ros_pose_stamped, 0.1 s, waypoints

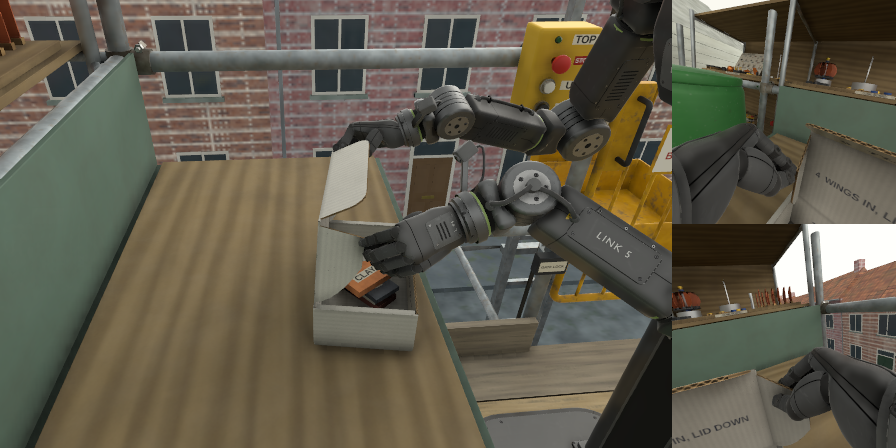R 533 -221 195, 63 51 -59, 71 -68 18, 0, tips 13 36 103, 17 45 106, 3 46 103, -11 44 102, -23 44 92. L 525 8 194, 66 -46 -59, -66 -73 -17, 0, tips 11 -36 103, 18 -41 105, 3 -40 105, -10 -38 102, -23 -40 92. Base. Camera 624 498 559, -9 -83 -56, -99 10 1
right_pose: {position: {x: 0.5332, y: -0.2212, z: 0.1954}, orientation: {x: -0.804, y: -0.386, z: -0.441, w: 0.103}}
right_gripper: {position: 0.0000}
right_thumb: {thumb_x: 0.0126, thumb_y: 0.0356, thumb_z: 0.1035}
right_index: {index_x: 0.0173, index_y: 0.0454, index_z: 0.1063}
right_middle: {middle_x: 0.0033, middle_y: 0.0460, middle_z: 0.1030}
right_ring: {ring_x: -0.0108, ring_y: 0.0443, ring_z: 0.1016}
right_little: {little_x: -0.0233, little_y: 0.0442, little_z: 0.0917}
left_pose: {position: {x: 0.5253, y: 0.0084, z: 0.1941}, orientation: {x: 0.817, y: -0.359, z: 0.442, w: 0.088}}
left_gripper: {position: 0.0000}
left_thumb: {thumb_x: 0.0113, thumb_y: -0.0358, thumb_z: 0.1034}
left_index: {index_x: 0.0185, index_y: -0.0406, index_z: 0.1050}
left_middle: {middle_x: 0.0032, middle_y: -0.0403, middle_z: 0.1055}
left_ring: {ring_x: -0.0103, ring_y: -0.0377, ring_z: 0.1025}
left_little: {little_x: -0.0231, little_y: -0.0399, little_z: 0.0919}
base: {forward: 0.0000, left: 0.0000, turn_left: 0.000}

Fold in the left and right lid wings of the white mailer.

right_pose: {position: {x: 0.5328, y: -0.2195, z: 0.1940}, orientation: {x: -0.802, y: -0.392, z: -0.438, w: 0.106}}
right_thumb: {thumb_x: 0.0166, thumb_y: 0.0556, thumb_z: 0.0945}
right_index: {index_x: 0.0156, index_y: 0.0240, index_z: 0.0956}
right_middle: {middle_x: 0.0036, middle_y: 0.0444, middle_z: 0.1020}
right_ring: {ring_x: -0.0101, ring_y: 0.0406, ring_z: 0.0998}
right_little: {little_x: -0.0230, little_y: 0.0435, little_z: 0.0914}
left_pose: {position: {x: 0.5258, y: 0.0082, z: 0.1937}, orientation: {x: 0.816, y: -0.364, z: 0.441, w: 0.090}}
left_gripper: {position: 0.0005}
left_thumb: {thumb_x: 0.0123, thumb_y: -0.0386, thumb_z: 0.1025}
left_index: {index_x: 0.0180, index_y: -0.0387, index_z: 0.1040}
left_middle: {middle_x: 0.0033, middle_y: -0.0394, middle_z: 0.1051}
left_little: {little_x: -0.0232, little_y: -0.0398, little_z: 0.0919}
base: {forward: 0.0004, left: 0.0000, turn_left: 0.000}
